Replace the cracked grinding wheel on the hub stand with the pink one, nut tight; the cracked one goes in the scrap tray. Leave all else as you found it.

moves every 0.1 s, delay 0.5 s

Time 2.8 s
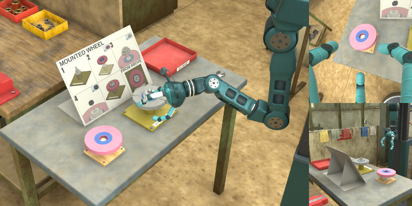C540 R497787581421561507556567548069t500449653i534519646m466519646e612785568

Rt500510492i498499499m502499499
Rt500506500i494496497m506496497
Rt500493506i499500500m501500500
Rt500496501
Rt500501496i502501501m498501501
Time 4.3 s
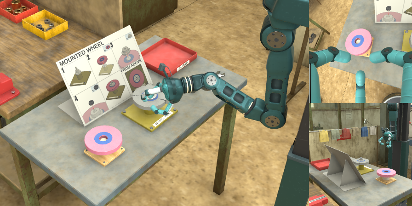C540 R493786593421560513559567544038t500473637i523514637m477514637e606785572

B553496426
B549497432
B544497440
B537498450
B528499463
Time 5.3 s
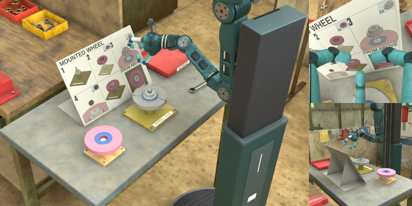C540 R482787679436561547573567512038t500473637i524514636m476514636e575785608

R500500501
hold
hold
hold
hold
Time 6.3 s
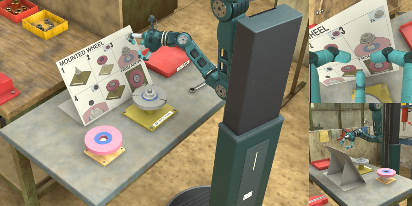C540 R483787681437561548573567511038t500473637i524514636m476514636e574785609

R516520450483497476500
R514523452483496475500
R513524458482496474500
R508524471485497479500
R504523484490498486500
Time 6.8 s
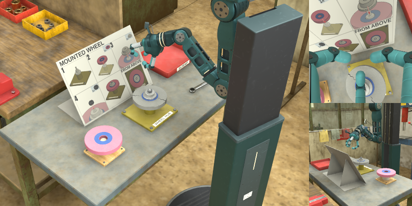C540 R491796659466591525594535501038t500473637i524514636m476514636e573786613

R501515493494498493500
R501505498
hold
R500500500500500500500
hold
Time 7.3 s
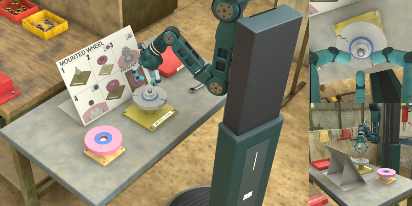C540 R496807643498600502600502502038t500473637i524514636m476514636e565786618

R499502500
R500512500
R501522500
R502525500
R502521501
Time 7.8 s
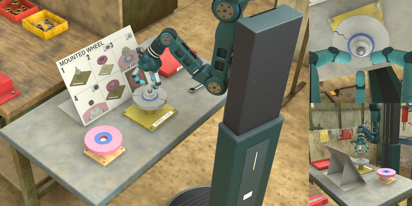C540 R497808642500600500600500503038t500473637i524514636m476514636e565786618

R505512508
R509504513
R512500504
R512500489
R504500479
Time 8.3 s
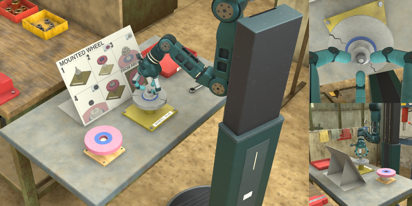C540 R497818643500600500600500503038t500473637i524514636m476514636e569786616

R495501477
R486500484t500505498
R478499495t500502499
R478500509
R480500519t500499500
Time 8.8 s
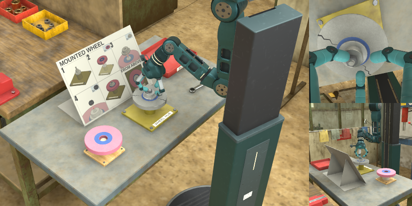C540 R501819642499600500600501502041t500469638i524514636m476514636e574786614

R491501523i494496498
R505500521
R519499513i499499500
R528500506m503498499
R525500495m505497498
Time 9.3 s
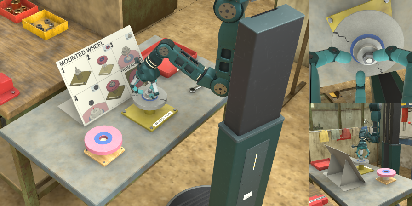C540 R492819643500600500600500503039t500473636i525514637m476514636e566786617

R516500484
R502501478
R493502473t500505498
R484501481t500506498
R479499495
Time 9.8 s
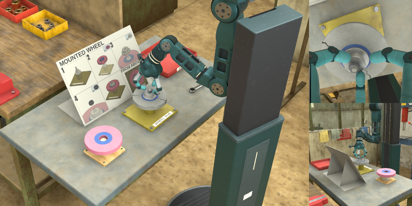C540 R501819646499600500600501503038t500472636i523513636m476514637e571786615

R480500510t500501500
R481499520t500499501
R490501523i495497498
R504501521t500499500
R518499512
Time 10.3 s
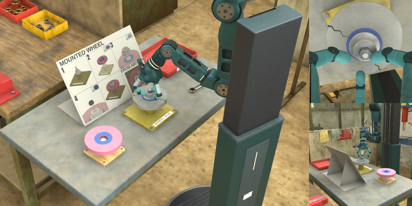C540 R497819637501600500600499502039t500473636i526515638m477513636e571786616

R528499506
R526500496
R517501486
R502501478
R493502473t500505498
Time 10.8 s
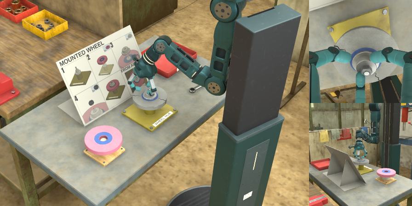C540 R494819646500600500600500503041t500473636i523514636m473516637e567786617

R484501480t500506498
R479499494
R480499510t500500501
R481499521i497498499
R490501523i494497498
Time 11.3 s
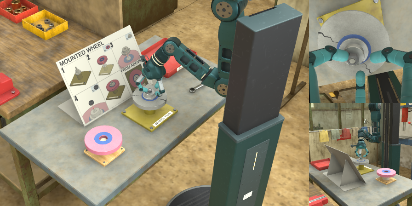C540 R500819640500600500600500502039t500471637i523513636m477513636e574786614

R504501521
R518500512i499500500
R527499505t500500499
R526500496
R516500486
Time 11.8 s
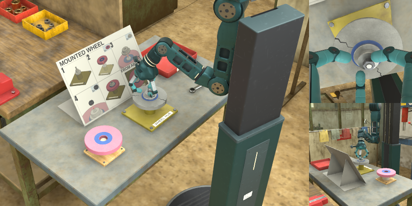C540 R492819644500600500600500503038t500473637i524514637m477513636e565786618

R502501478
R493502473
R485501480t500506498
R479499494t500502499
R480499510t500501500
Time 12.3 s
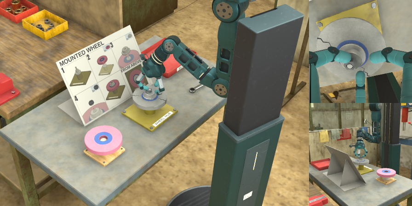C540 R501818645499600501600501502040t500468638i523513636m477514636e572786614

R481499521t500499500
R490501523t500499501i494497498
R504501521
R518499512i499500499
R527499505
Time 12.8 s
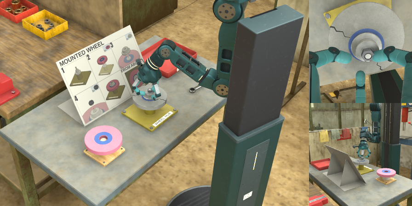C540 R495819639500600501600500502041t500474636i528516638m477513636e569786617

R526500496i501500500
R516500486
R502500478
R492501473t500505498
R485501480t500506497
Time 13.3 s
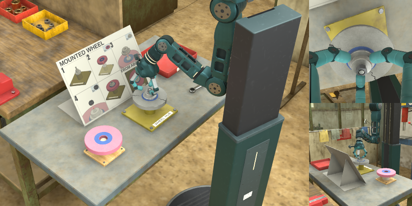C540 R498819646500600500600500503039t500473637i523513636m475514637e569786616

R479499494t500502499
R480499510
R481499521
R490501524t500499500i494497498
R504501521
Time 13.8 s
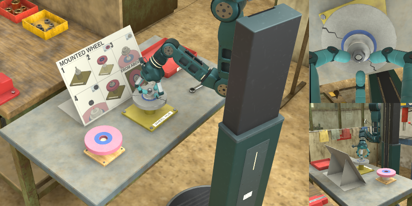C540 R498819638500600500600500503037t500473636i523514636m477513636e573786615

R518499512
R527499505i500500501
R526500496i501500500
R516500486
R502500478
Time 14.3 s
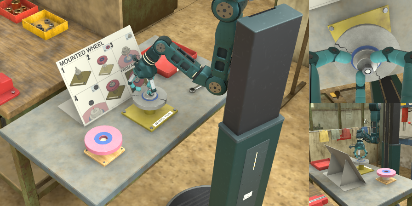C540 R492819645500600499600500503040t500473636i524514636m474515637e565786618

R493502472t500505499
R485501480
R479499494
R480499510
R481499521t500499500
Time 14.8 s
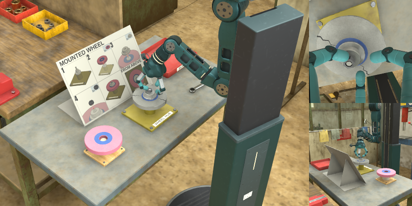C540 R501818643499600500600501502041t500468638i524514636m477513636e573786614

R490501523i494496498
R504501520
R517499510i499499500
R524499502m502499500
R518500501m504498499
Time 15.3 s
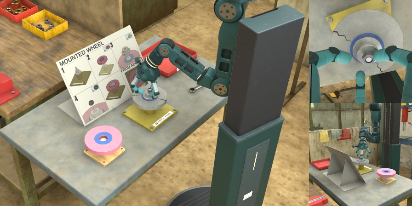C540 R493818641500600500600500502039t500473637i526515637m477513636e566786617

R506500501
hold
R497500499500500499500
hold
hold
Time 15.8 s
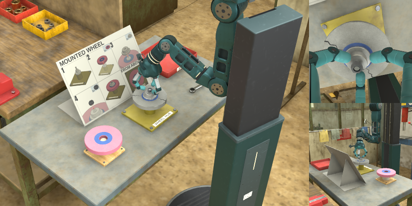C540 R499818646500600500600500503038t500472637i523513636m476514637e569786616

hold
hold
hold
R499501500
R500501500
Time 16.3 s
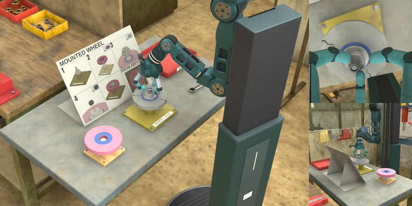C540 R499818646500600500600500503038t500472637i523513636m477513636e569786616

R501500500
hold
hold
R507500494
R512500487
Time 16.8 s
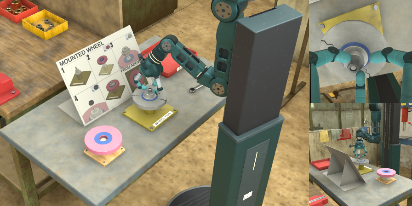C540 R499819646500600500600500503038t500472637i523513636m477513636e569786616

R506500480
R496500478t500504499
R486500484t500505498
R478500496
R478501509
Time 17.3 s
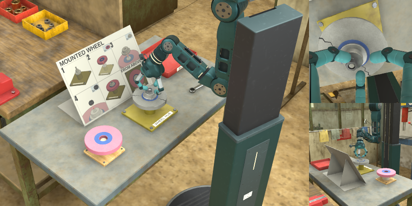C540 R501818644500600500600500502040t500469638i523513636m477513636e572786614

R481500519
R492500522t500499500
R506500521
R519499513
R527499506
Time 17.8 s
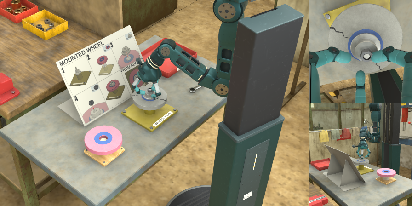C540 R495818639501600500600499502040t500473636i527516638m477513636e568786617

R524500496
R515500485
R502500478
R493502472t500504499
R485501480t500506498
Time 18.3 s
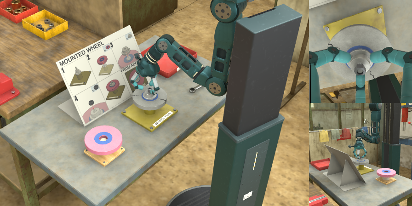C540 R498818647500600500600500503039t500472636i524514637m475514637e568786616

R479499494
R480499510t500501500
R482499520
R491501523t500499500i495497498
R504501521
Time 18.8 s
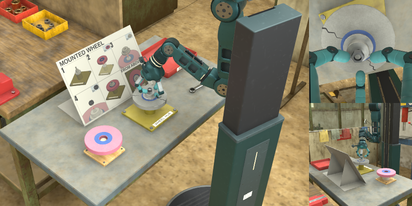C540 R498818638501600500600499503038t500472637i524514637m477513636e572786615

R518499513i499500500
R527499506
R525500496
R516500485
R502500478
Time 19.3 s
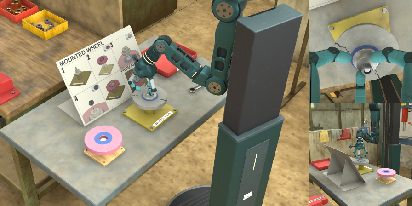C540 R493818645500600499600500503040t500473636i523513636m473515637e565786618

R493502472t500504499
R485501480t500506498
R479499493
R480499510t500501500
R482499520
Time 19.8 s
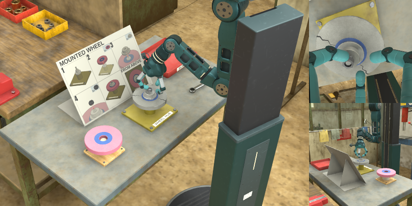C540 R501818643500600500600500502041t500468638i523513637m477514636e573786614

R491501524t500499500i495497498
R504501521i498499499
R518499512
R526499505
R524500495m505497498
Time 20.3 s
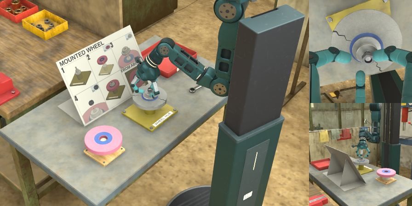C540 R494818642500600500600500502038t500473636i525514637m477513636e566786618

R516500486
R501501480m501500500
R492502478t500505498
R490500491t500506498m499500500
R491498507
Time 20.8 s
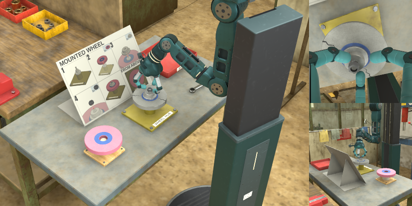C540 R501818646500600500600500503038t500472636i523513636m476514637e570786615

R494499512t500501500
Rt500499500
hold
hold
hold
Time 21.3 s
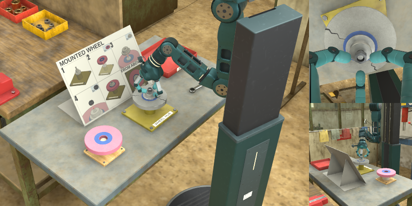C540 R498818641500600500600500503037t500473636i523513636m477514636e570786616

hold
R500500500
R499500499
hold
R500500499
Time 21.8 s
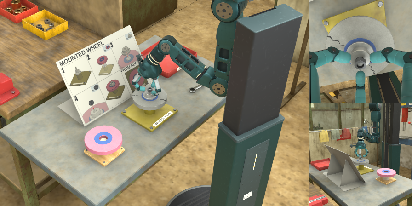C540 R497818643500600500600500503038t500473636i523513636m476514636e569786616

hold
hold
R500500500500487500500t500505500i496498500m504498500
R500500501500474500500
R500500501500469500500i496498500m504498500
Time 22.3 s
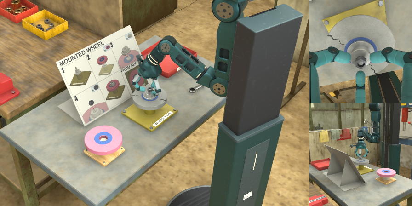C540 R497818642500600500600500503038t500473636i523513636m476514636e569786616

R500500500500470500500t500503500i496497500m504498500
R499500500500481500500i496498500m504498500
R500500500499493500500t500503500i496498500m504498500
Rt500503500i496497500m504498500
Rt500504500i496497500m504498500
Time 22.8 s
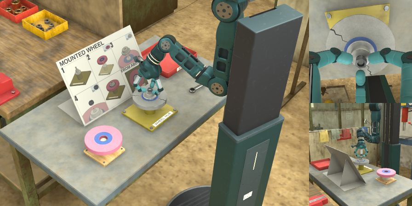C540 R497818642500600500595500532030t500477636i520512636m480512636e567786617

Rt500504500i500500499m504498500
Rt500504500i501500499m504498500
Rt500499500m504498500
R500500500500499500500t500500499i496498498m502499498
R500500500500492500500t500504497i491495495m506497495
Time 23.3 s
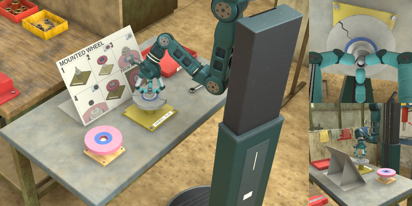C540 R497818642500600500588500548019t500481636i515509637m485509636e564786619

R499499500500485500500t500506496i489494494m507496494
R499499500500482500500
R500499500500481500500i491495495
R500498499500481500500m507496495
R499497499500483500500t500505497i490494494m508496494
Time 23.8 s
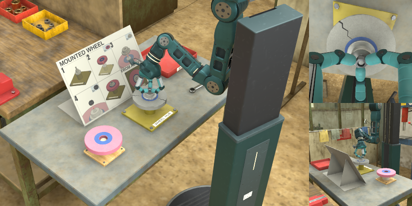C540 R497818642500600500586500551016t500483636i515509636m488507636e564786619

R499495500500495500500
R499491500500507500500t500506496i489493492m509495493
R500486499500515500500m510495493
R501484499500517500500i489493492
R500489499500512500500
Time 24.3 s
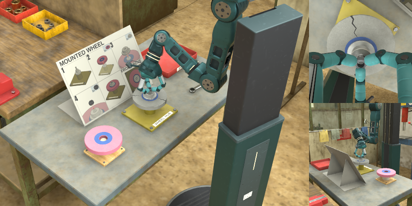C540 R497817642500600500564500576014t500484635i514508636m488507636e559786622

R500495500
hold
hold
hold
hold
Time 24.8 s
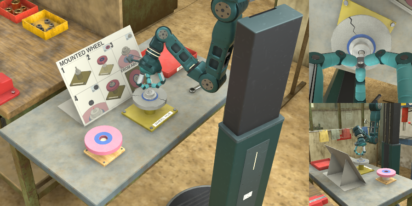C540 R497811642500600500578500562014t500484635i514508636m488507635e560786622

R500501500
R500501501
hold
hold
hold
R511500512500508500500
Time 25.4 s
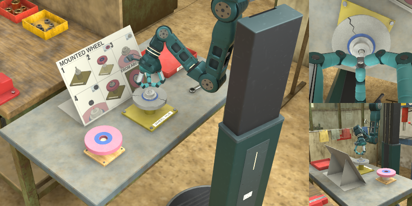C540 R497811642500600500579500562014t500484635i514508636m488507635e559786622

R523500525500517500500
R532500536500524500500
R536500541500528500500i488492491m510495492
R538501543501529499500
R537503542501529499500
R533509537501530499500
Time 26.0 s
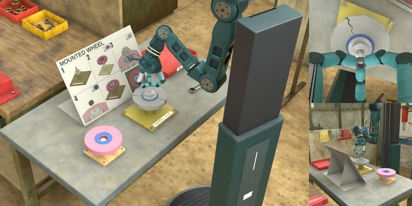C540 R500811646500600500583500556014t500484635i514508636m488507635e562786621

R528517532501528499500
R523532526501520499500
R518546520501511499500
R511555511501505500500
R504557504501502500500
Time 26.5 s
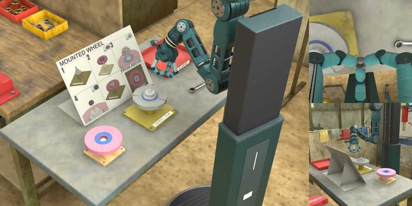C540 R518812667499600499600501508014t500484635i514508636m488507635e566786619

R500552501501501500500
R500542500501501500500
R500529499
R500517499
R500508500
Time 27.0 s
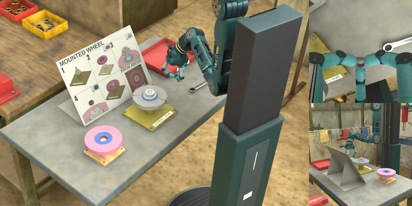C540 R528833678500600499598500482014t500484635i514508636m488507635e568786613

hold
R500500500
hold
Rt500505498i491494494m508496495
Rt500502499i497498498m503499498
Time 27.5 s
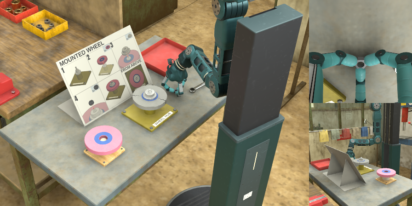C540 R528849678500600500598500481014t500484635i514508636m488507635e568786613

R500499500t500499500i501500500m499500500
R500497500t500499500m499501500
R500496500t500498500i501501500m498501500
R500493500t500497500i502501500m498501500
R500489500t500494500i505503500m494504500
R500479500t500489501i509505500m489506500
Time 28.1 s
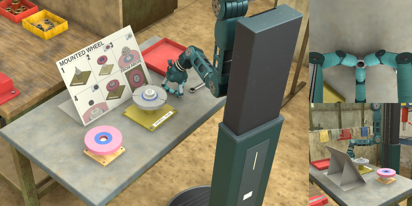C540 R528850678500600500598500481015t500484635i515509636m487507636e568786613

R500468500t500488501i511506500m487507501
R499457500
R498449499
R494447494
R489450488499499499500
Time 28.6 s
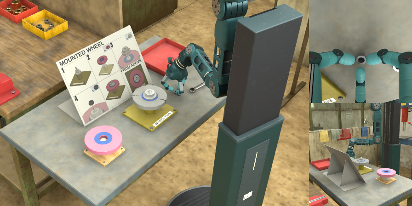C540 R528844678500600500598500481028t500477636i520511637m482511636e568786612

R480460477499497499500
R471472468499495500500
R465485461500494500500
R463494458500495500500
R463501457499495500500
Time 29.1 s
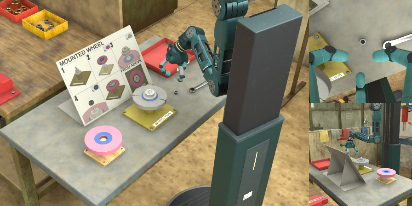C540 R525819675500600501598500481048t500468637i528516637m472516637e567786616

R464505459499495501500
R467513464499495501500
R473522471499496501500
R484526483
R495525494500499501500
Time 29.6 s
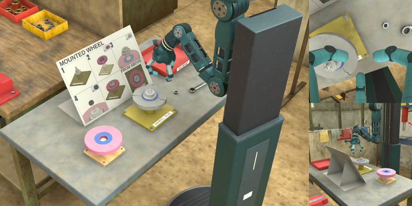C540 R508811655501600501600499490048t500468637i528516637m472516637e569786616

R500516500
hold
hold
hold
hold
